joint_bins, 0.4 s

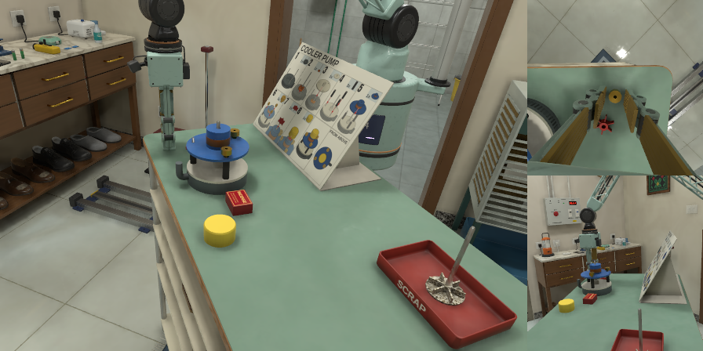R joints 36 47 98 0 35 17, 683 -483 34, 0 0 -100, -81 -59 0, 37. Torso joints 158. Camera 1507 66 499, -82 -26 -50, -35 93 8

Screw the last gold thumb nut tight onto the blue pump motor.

128 128 128 128 128 128 2 128
